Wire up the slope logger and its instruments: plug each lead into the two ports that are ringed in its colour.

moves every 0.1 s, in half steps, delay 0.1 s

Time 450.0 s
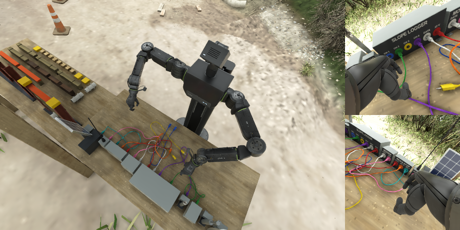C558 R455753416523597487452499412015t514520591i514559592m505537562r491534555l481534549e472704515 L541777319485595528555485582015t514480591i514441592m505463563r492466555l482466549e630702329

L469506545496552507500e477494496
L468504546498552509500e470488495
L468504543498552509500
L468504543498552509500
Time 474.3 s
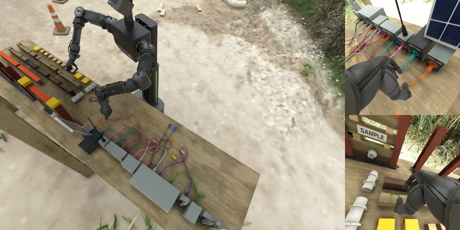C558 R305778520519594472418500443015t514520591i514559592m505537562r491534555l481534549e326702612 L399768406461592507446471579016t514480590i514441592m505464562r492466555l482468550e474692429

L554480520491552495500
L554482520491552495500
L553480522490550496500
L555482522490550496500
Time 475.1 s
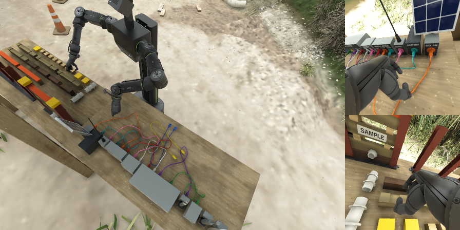C558 R305778520519594472418500443015t514520591i514559592m505537562r491534555l481534549e326702611 L415763412471595516493482598016t514480590i514441592m505464562r492466555l482467550e498692433

L554480523490552499500
L554480520490550502500
L554480520490552502500
L554480520489552504500
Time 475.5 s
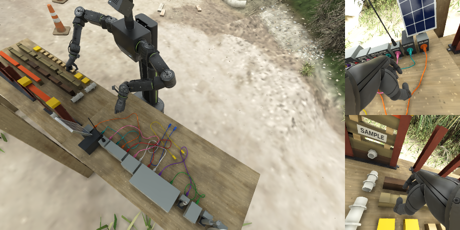C558 R305778519519594472418500443015t514520591i514559592m505537562r491534555l481534549e326702611 L424759416477596518524488596016t514480590i514441592m505464562r492466555l482467550e516698442

L555480522489552504500
L555480522490552505500
L554480523490552505500
L553482522490550505500
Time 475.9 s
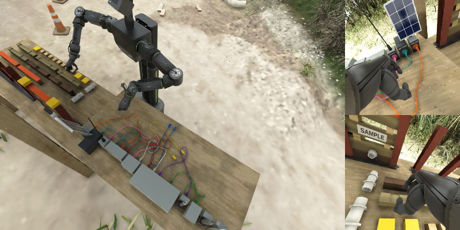C558 R305778519519594472418500443015t514520591i514559592m505537562r491534555l481534549e326702611 L433756420480596519550494586016t514480590i514441592m505464562r492466555l482467550e527703452

L547484519492544506500
L541486517493538505500
L531488513496530505500
L523492510497522503500e516514524
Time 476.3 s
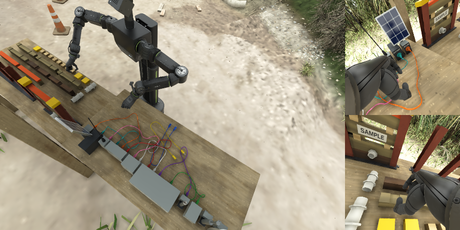C558 R305778519519594472418500443015t514520591i514559592m505537562r491534555l481534549e326702611 L440754423482596519569499572016t514480590i514441592m505464562r492466555l482467550e534705461

L513494506499514502500
L507496504
hold
hold
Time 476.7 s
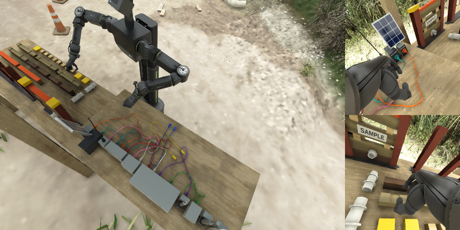C558 R305778519519594472418500443015t514520591i514559592m505537562r491534555l481534549e326702611 L442753424482596520575500566016t514480590i514441592m505464562r492466555l482467550e535707462

hold
hold
B500502500
B500506501
B499511501
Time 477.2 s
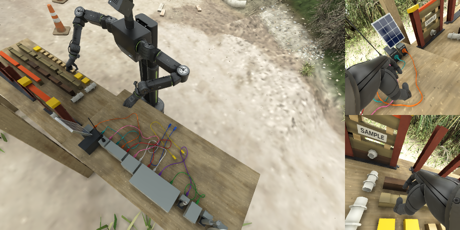C558 R305779519519594472418500443015t514520591i514559592m505537562r491534555l481534549e327702610 L442753423483597520575500566016t514480590i514441592m505464562r492466555l482467550e536707462

B499516501
R504498498 B499520502
B499524503
B498528503
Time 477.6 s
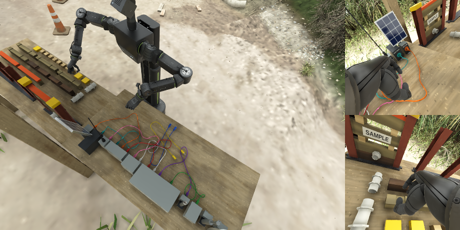C558 R312779513519594472418500443015t514520591i514559592m505537562r491534555l481534549e332702605 L449753418483597519575500567016t514480590i514441592m505464562r492466555l482467550e542707457

B498533503
B498537503
B498541504
B497545504
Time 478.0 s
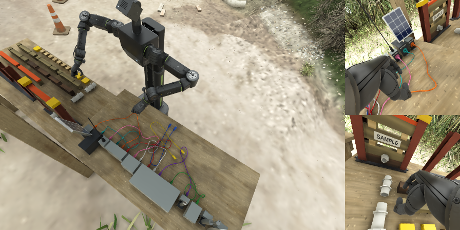C558 R323779502520594472418500442015t514520591i514559592m505537562r491534555l481534549e343702594 L462753409482597519574500567016t514480590i514441592m505464562r492466555l482467550e554707449

B497549505
B497552505
B496555505
B496558505
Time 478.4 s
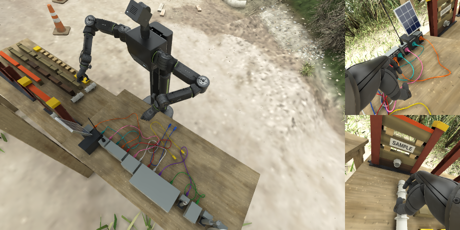C558 R340779487520594472419500441015t514520591i514559592m505537562r491534555l481534549e359702579 L480753395482597519573500568016t514480590i514441592m505464562r492466555l482467550e572707437

B496561506
B496563506
B496566506
B496568507
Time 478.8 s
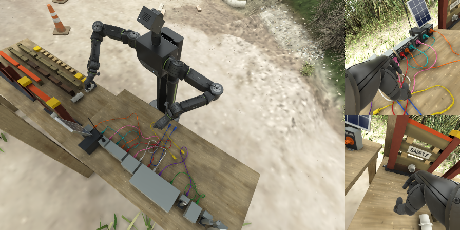C558 R362779469521594473420500440015t514520591i514559592m505537562r491534555l481534549e378702561 L503753379482597519572500570016t514480590i514441592m505464562r492466555l482467550e594707422

B496570507
B495572507
B495573507
B495574507
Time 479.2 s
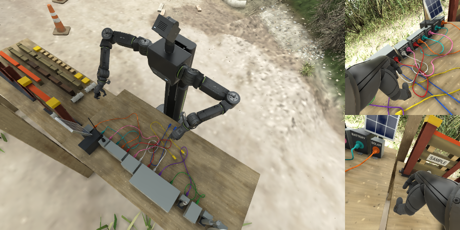C558 R386779448521594473422500438015t514520591i514559592m505537562r491534555l481534549e401702541 L529753361481597518570500571016t514480590i514441592m505464562r492466555l482467550e620707406

B496575507
B496576507
B495576508
B495576507
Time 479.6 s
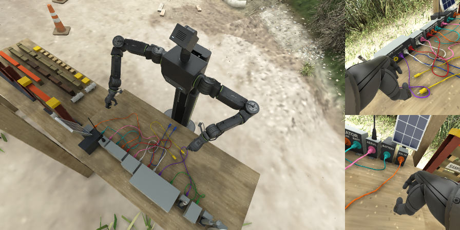C558 R412779426522594474423500436015t514520591i514559592m505537562r491534555l481534549e425702520 L557753343481596518569500572016t514480590i514441592m505464562r492466555l482467550e647707390

B495576507
B495575507
B495574508
B496573507
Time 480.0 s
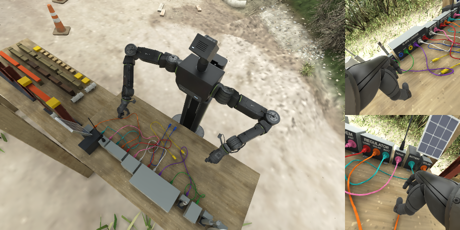C558 R439779406522594474424500435015t514520591i514559592m505537562r491534555l481534549e450702499 L586753326481596518567500574016t514480590i514441592m505464562r492466555l482467550e674707374

B496572507
B496570506
B495568506
B496566506
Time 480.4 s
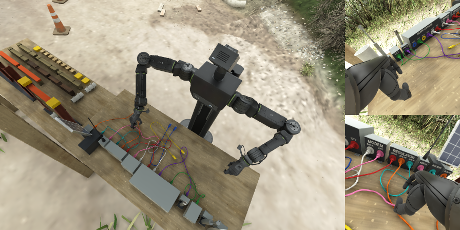C558 R465779387523594475425500433015t514520591i514559592m505537562r491534555l481534549e474702481 L613753309480596517566500575016t514480590i514441592m505464562r492466555l482467550e700707360

B496564507
B496561506
B496558506
B497555505
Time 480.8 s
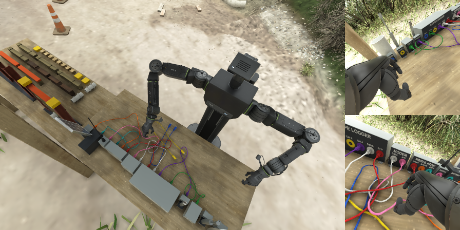C558 R487779371523594475427500432015t514520591i514559592m505537562r491534555l481534549e495702465 L637753296480596517565500576016t514480590i514441592m505464562r492466555l482467550e723707348

B497552505
B497549504
B497545504
B497541504
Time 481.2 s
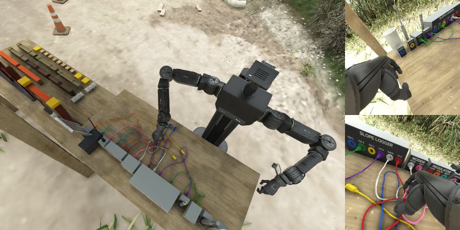C558 R506779359523594475428500431015t514520591i514559592m505537562r491534555l481534549e512702452 L656753285480596517564500577016t514480590i514441592m505464562r492466555l482467550e742707339

B498537504
B498533503
B498528503
B498524502
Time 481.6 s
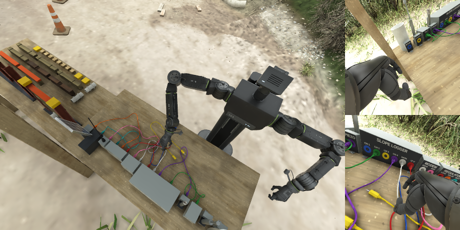C558 R518779350524594476428500430015t514520591i514559592m505537562r491534555l481534549e523702444 L669753278479596517563500578016t514480590i514441592m505464562r492466555l482467550e754707333

B499520502
B500516501
B500511501
B500506501
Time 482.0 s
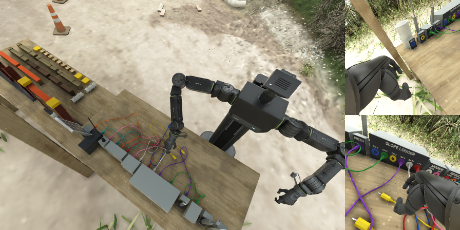C558 R524778346524594476428500430015t514520591i514559592m505537562r491534555l481534549e529702440 L676753275479596516563500578016t514480590i514441592m505464562r492466555l482467550e761707329

hold
hold
hold
hold
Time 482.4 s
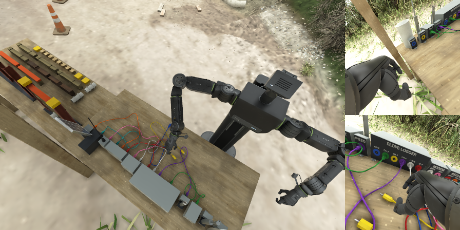C558 R524779346524594476429500430015t514520591i514559592m505537562r491534555l481534549e529702440 L676753275480597516562500578016t514480590i514441592m505464562r492466555l482467550e761707329

hold
R507510495
R512524489500502500500
R518548479500504500500
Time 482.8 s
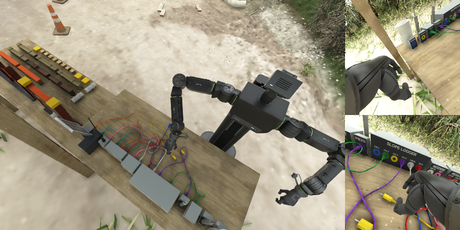C558 R525780345524594476429500430015t514520591i514559592m505537562r491534555l481534549e529703438 L676753275479596516562500578016t514480590i514441592m505464562r492466555l482467550e761707329

R524566473500506500500
R520568477
R515560486
R505548497
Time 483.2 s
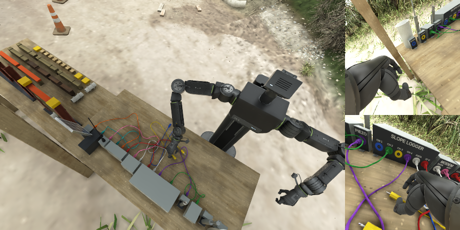C558 R528790341523594475427500432015t514520591i514559592m505537562r491534555l481534549e528708431 L676753275480596516562500578016t514480590i514441592m505464562r492466555l482467550e761707329

R503538500
R500530503
R502520501
R500512500
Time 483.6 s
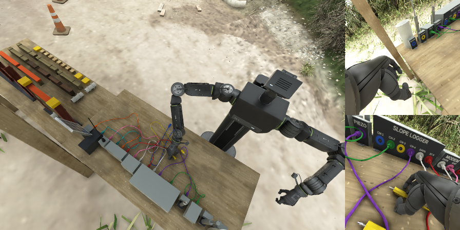C558 R528796341523594475427500432015t514520591i514559592m505537562r491534555l481534549e528711429 L676753275479596516562500578016t514480590i514441592m505464562r492466555l482467550e761707329

hold
hold
hold
Rt500503500i500497500l501499501
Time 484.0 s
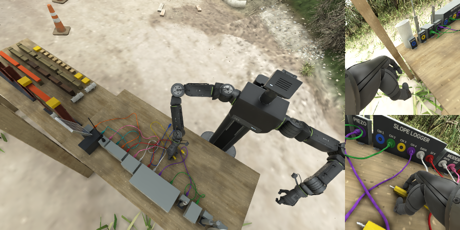C558 R528796341523594475427500432015t514520591i514559592m505537562r491534555l481534549e528711429 L676753275479596516562500578016t514480590i514441592m505464562r492466555l482467550e761707329

Rt500505500i500495500
Ri500495500
Ri501495500
Ri501495500
